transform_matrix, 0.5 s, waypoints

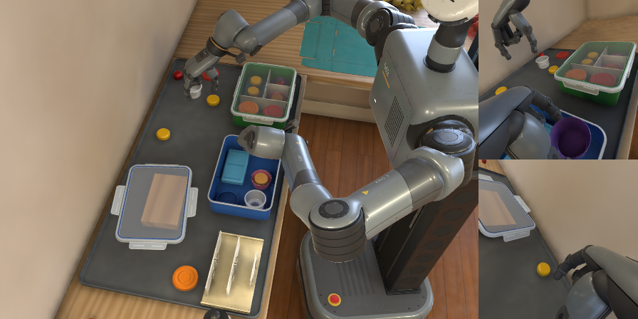R 582 -271 144, 0 -1 -100, 97 26 0, 41, tips 17 7 124, 27 85 125, 6 44 75, -13 40 66. L 414 -83 87, -32 -19 -93, -60 80 4, 31, tips 17 -13 123, 26 -77 125, 6 -44 67, -13 -41 60. Camera 549 785 1126, -5 -63 -78, -100 7 0
right matrix: -0.262 0.965 0.002 0.582 0.965 0.262 -0.007 -0.271 -0.008 0.000 -1.000 0.144; gripper: 0.041; thumb: 0.017 0.007 0.124; index: 0.027 0.085 0.125; middle: 0.006 0.044 0.075; ring: -0.013 0.040 0.066
left matrix: -0.736 -0.596 -0.320 0.414 -0.568 0.801 -0.188 -0.083 0.369 0.043 -0.929 0.087; gripper: 0.031; thumb: 0.017 -0.013 0.123; index: 0.026 -0.077 0.125; middle: 0.006 -0.044 0.067; ring: -0.013 -0.041 0.060

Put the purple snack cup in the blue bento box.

right matrix: -0.262 0.965 0.002 0.582 0.965 0.262 -0.008 -0.270 -0.008 0.000 -1.000 0.144; index: 0.027 0.086 0.125; middle: 0.006 0.044 0.074
left matrix: -0.735 -0.601 -0.314 0.417 -0.594 0.794 -0.128 -0.087 0.327 0.092 -0.941 0.042; gripper: 0.016; thumb: 0.018 -0.018 0.123; index: 0.025 -0.072 0.124; middle: 0.006 -0.044 0.068
